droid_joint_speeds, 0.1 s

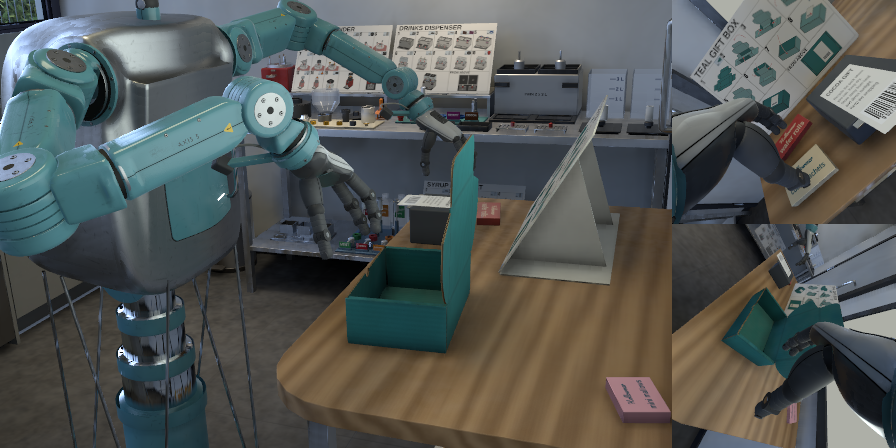R joints 64 59 -51 119 81 -65 -33, 480 -202 203, 33 -7 -94, 20 98 0, 92, tips 15 -7 125, 21 100 126, 4 100 125. L joints 18 98 -39 98 96 -23 -4, 440 534 106, 3 3 -100, -99 11 -3, 78, tips 15 0 124, 21 -93 125, 4 -93 125. Torso joints 300. Base. Camera 830 -1115 539, -35 88 -31, 93 36 -5

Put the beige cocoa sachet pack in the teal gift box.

[0.00, 0.00, 0.00, 0.00, 0.00, 0.00, 0.00, 0.05, 0.000, 0.000, 0.000, 0.000, 0.000, 0.000, 0.000, 0.000, 0.000, 0.04, -0.10, 0.02, -0.32, 0.26, -0.20, -0.16, 0.20, 0.000, 0.000, 0.000, 0.000, 0.000, 0.000, 0.000, 0.000, 0.000, 0.000, 0.000, 0.000, 0.00]
